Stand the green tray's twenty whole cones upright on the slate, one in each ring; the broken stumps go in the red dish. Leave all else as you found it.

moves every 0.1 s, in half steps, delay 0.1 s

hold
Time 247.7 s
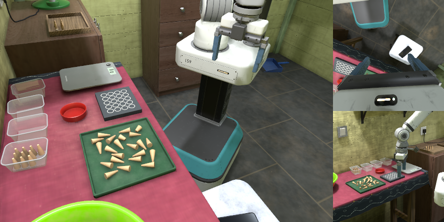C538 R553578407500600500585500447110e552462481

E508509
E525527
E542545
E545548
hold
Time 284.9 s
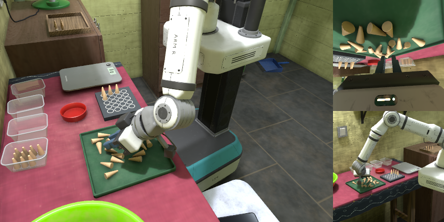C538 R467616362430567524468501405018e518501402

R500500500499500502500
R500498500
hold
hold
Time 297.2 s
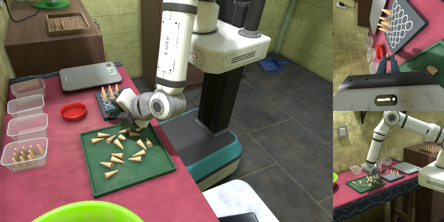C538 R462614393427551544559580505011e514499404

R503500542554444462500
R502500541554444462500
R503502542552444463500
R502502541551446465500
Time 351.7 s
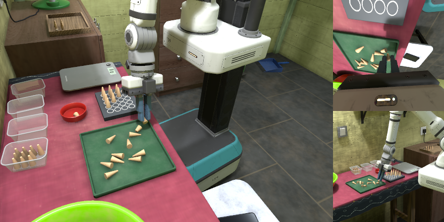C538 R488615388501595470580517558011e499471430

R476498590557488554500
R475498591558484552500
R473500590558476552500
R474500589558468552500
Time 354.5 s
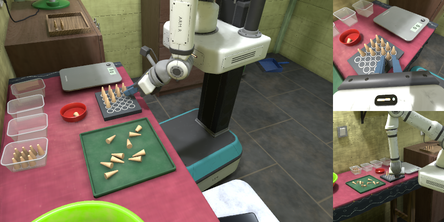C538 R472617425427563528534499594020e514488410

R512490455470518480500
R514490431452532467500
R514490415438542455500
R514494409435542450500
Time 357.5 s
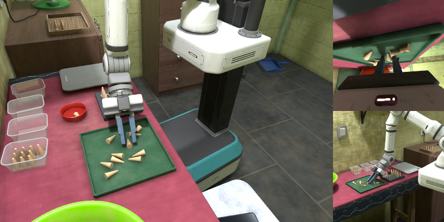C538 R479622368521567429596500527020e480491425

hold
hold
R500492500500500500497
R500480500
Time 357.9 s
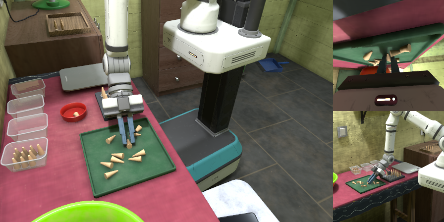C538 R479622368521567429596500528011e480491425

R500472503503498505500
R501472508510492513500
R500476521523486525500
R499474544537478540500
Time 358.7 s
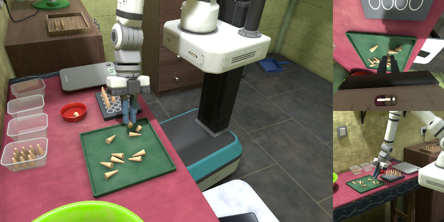C538 R479612381500592461584521550011e495472431

R494496584560482553500
R494500584559482551500
R492502583561478549500
R491506582564472549500
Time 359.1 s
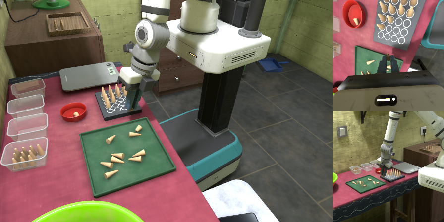C538 R477612397468595497568525569011e507468429

R488510579564466549500
R486512572564462549500
R486514556556466542500
R489514535541476532500
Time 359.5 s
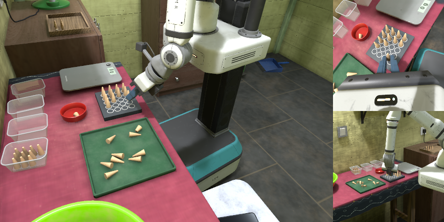C538 R475613412437574523543509590011e515477418

R491510516523488519500
hold
R499502502
R500502503500500500500
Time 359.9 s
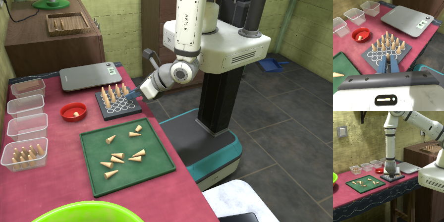C538 R473615415427562527535501594011e519486410

hold
R499500502
R488504505
R474510512503500500500
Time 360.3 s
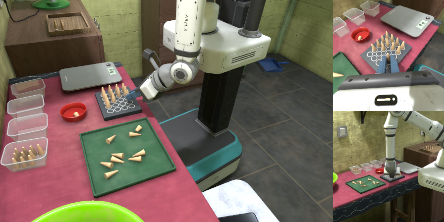C538 R473615416426562527535501594011e518486410

R467514514
R471514509502498501500
R481512507
R490510505
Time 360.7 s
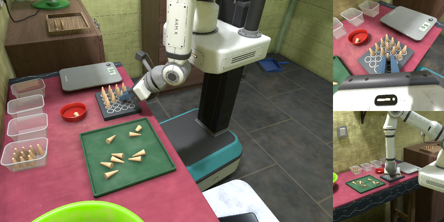C538 R467618418426562527534499594011e513489410

hold
R500502500500500500509
R500502500
hold
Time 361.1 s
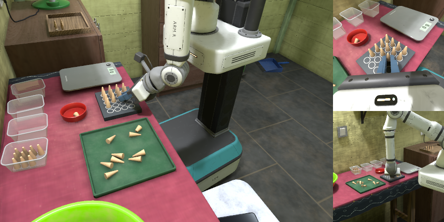C538 R467619418426561527534499594011e512490409

hold
R500498500
R508490497
R515482495498500499500
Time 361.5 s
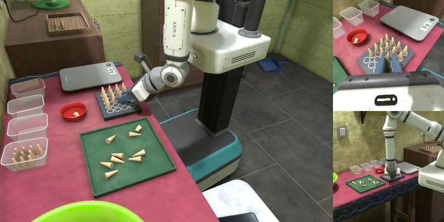C538 R467619418426561527534499594020e512490409

R516482490496502499500
R510488488491508495500
R505492475478522489500
R503490463466538481500
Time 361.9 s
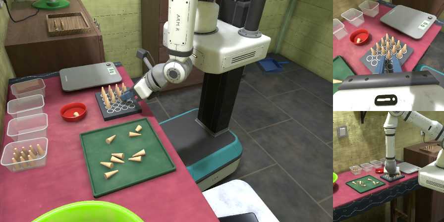C538 R469616416428564527538503593020e514487411

R502492454454550477500
R500494450448558472500
R497496451445560469500
R496494449444558470500
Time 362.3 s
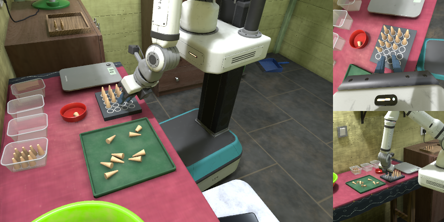C538 R470615407451583525569520570020e510478418

R496496449445556472500
R496498449447554473500
R495498451445544475500
R495498451443532478500
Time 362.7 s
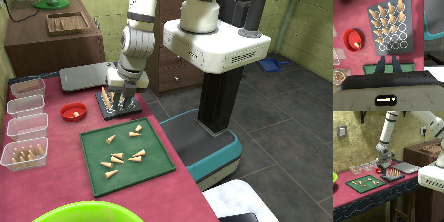C538 R469614397475597505593523529020e502473427

R495500451442518479500
R495502451440512481500
R496502449439516482500
R496502449441526484500
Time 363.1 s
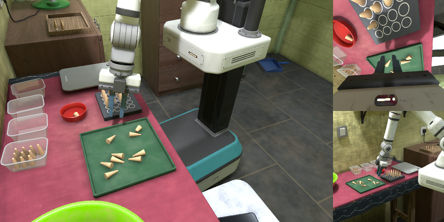C538 R467614387487594468598516508020e495471432

R495504451446538486500
R495506451454546490500
R496506455457548495500
R497508461463544500500
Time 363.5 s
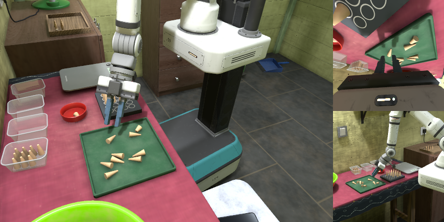C538 R466615377482579441597505476020e490477430

R496510473473534504500
R497508485482522503500
R500504494490512502500
hold
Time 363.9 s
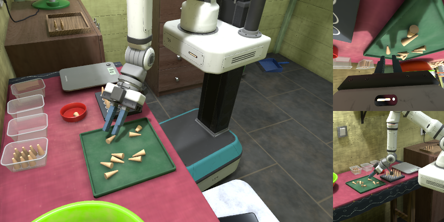C538 R466616372467567434590500456020e492484422

hold
R500500500
hold
R498504499
R500512497
R500518497
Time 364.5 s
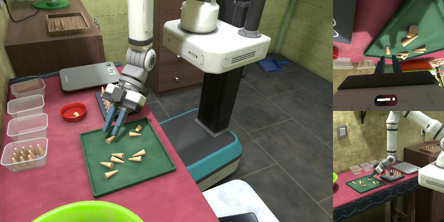C538 R465617372466567434589500455020e492485421

R498522499
R500518500
R500514500
R502508501
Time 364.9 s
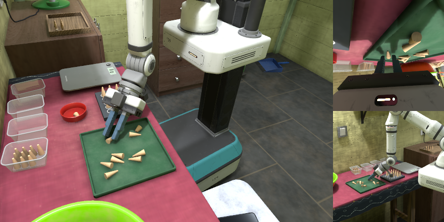C538 R465621371466567434589500455020e490489419

hold
R500500500500500500490
R500500500
hold
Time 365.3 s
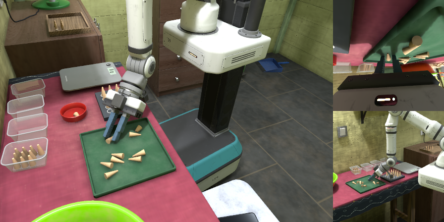C538 R465622371466567434589500455018e490490419

R500500500500500500497
hold
hold
R500494500
R500482500
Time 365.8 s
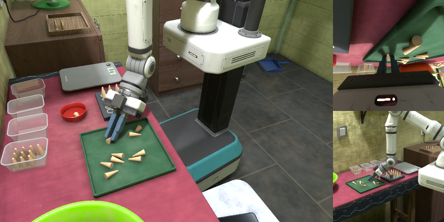C538 R465622371466567434589500455011e490490419

R502474501501496498500
R502478504507490498500
R502484513515480497500
R505486525525468498500
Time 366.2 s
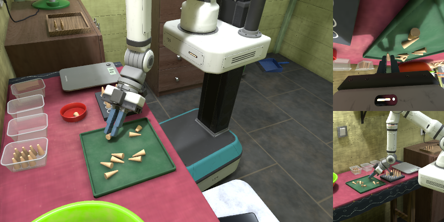C538 R466618372470569434591501459011e491486421

R507484538536458501500
R508486543540452505500
R509490545546452510500
R509494545551458514500
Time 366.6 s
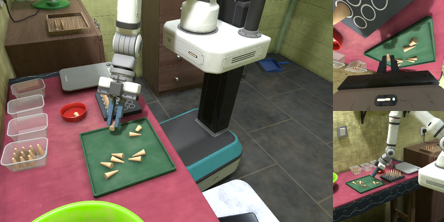C538 R467615379486583447599509488011e490477430

R509494545557466517500
R509496545562478516500
R509496545565480519500
R509498545566474522500
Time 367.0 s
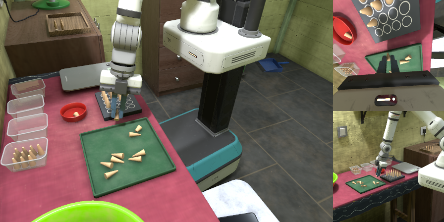C538 R468614388484597480597519516011e496472431

R509498545563462525500
R509500547560452528500
R508500546559444529500
R507502548561438533500
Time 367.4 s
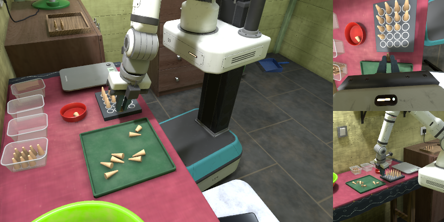C538 R470614397466593514583522551011e504473425

R505502544562436535500
R502504541561436536500
R500506531552444531500
R499508520536460523500
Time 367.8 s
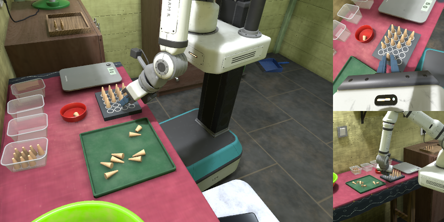C538 R471614406436572528548508587011e513481415

R498504509521478513500
R499502504
R500500503503498503500
hold
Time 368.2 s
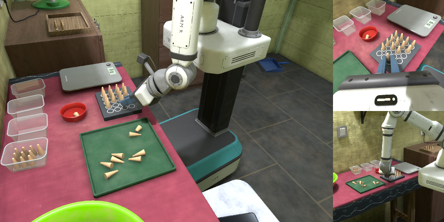C538 R470615407427563527534500594011e517487410

hold
R486506507
R471512512
R466514516
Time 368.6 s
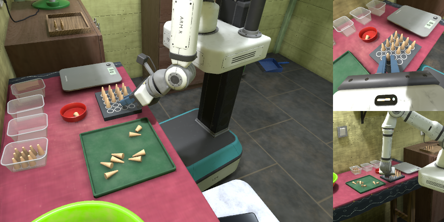C538 R469616408426562527534500594011e517488409

R471514512
R481512507
R489510504
hold
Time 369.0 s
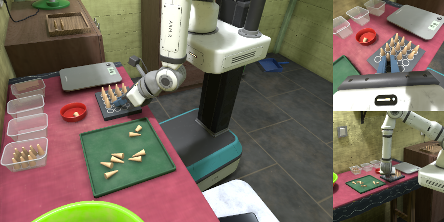C538 R464619410427562527535500594011e511490409

R500502500500500500505
hold
hold
hold
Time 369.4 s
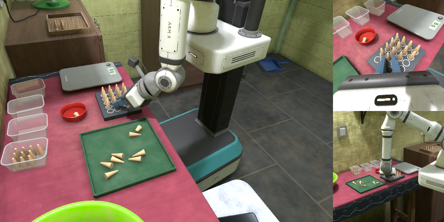C538 R463619410427562527535500594016e511491409

R503498500
R508490497
R515484495498502499500
R516482493497504497500
R515488492493508496507
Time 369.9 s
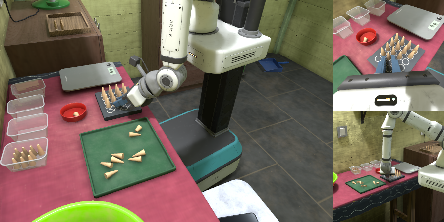C538 R465618410427563527535500594016e512489409

R520490483480526493500
R527492471465546489500
R531492463453564484500
R531496461449572480500
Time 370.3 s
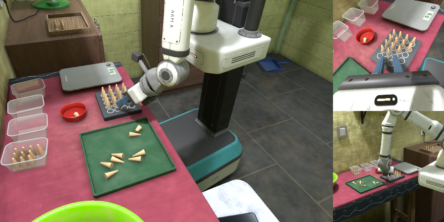C538 R469615406435570530550510586023e514485412

R529498459450576478500
R531500458451576477500
R531502458453576478500
R531502458454574480500
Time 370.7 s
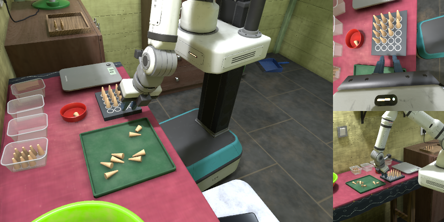C538 R475615398462588530587523544023e510479418

R529504457457574479500
R528506458460574479500
R527510462464574480500
R524512468470570483500
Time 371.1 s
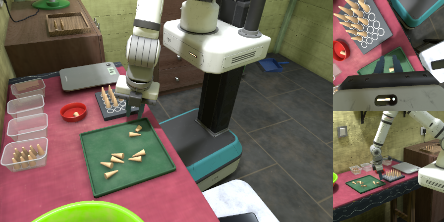C538 R481616390487598514598515488023e506476422

R517512477478554486500
R509512487487536491500
hold
R501502498498506499500
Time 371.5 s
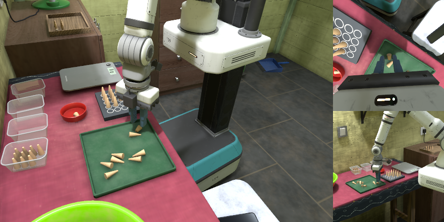C538 R484618385500600500587501450023e503476423

hold
hold
hold
R502508501500498500500
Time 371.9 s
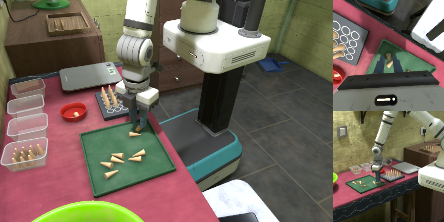C538 R485618384500600500585500448023e502476423

R503516500500496500500
R501522498
R501520498
R500516500
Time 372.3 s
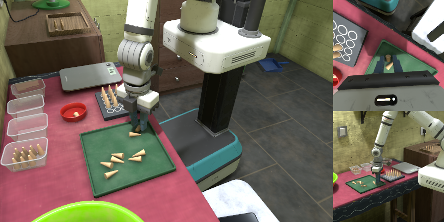C538 R485622384500600500586500449023e502478421

R500510500
R500504500
R500502503500500500489
hold
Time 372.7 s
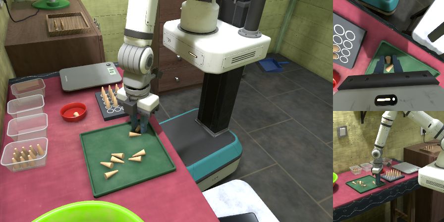C538 R485623384500600500586500449023e501480420

R500500500
hold
R500498500
R500488500
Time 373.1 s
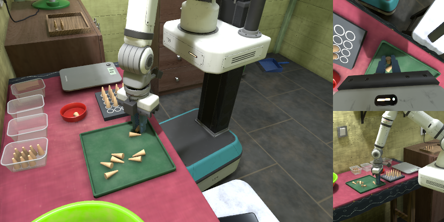C538 R485624384500600500586500449015e501480420

R497476500500502500496
R486470504500512500500
R470474511500528500500
R435478521500556500500
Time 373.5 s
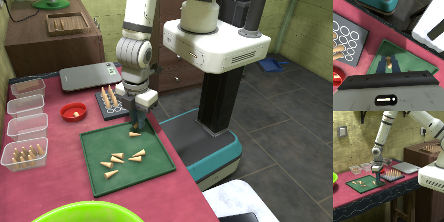C538 R483619385500600500583500445015e502478422

R402480529502582501500
R380484537502598501500
R371488540500600500500
R371492540500600500500
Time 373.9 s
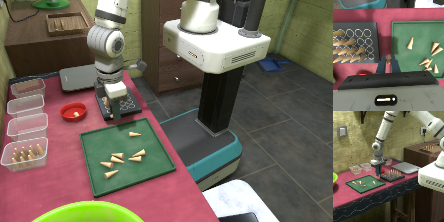C538 R463616391500600500540500409015e493476429

R371494540499598502500
R380498537500596503500
R392502534502588501500
R421508525502568501500
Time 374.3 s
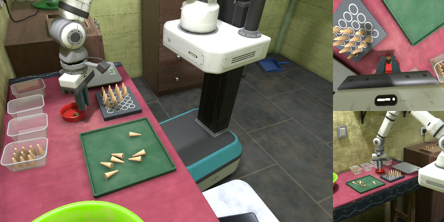C538 R438615399500600500474500403015e479480436

R453512515500544500500
R479508506500520500500
hold
hold
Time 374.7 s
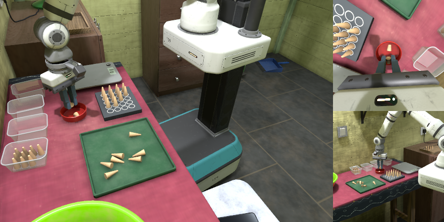C538 R429617401500600500449500414015e473484439

hold
hold
R503500500500520500500
R504502498500540500500
R506504500500550500500
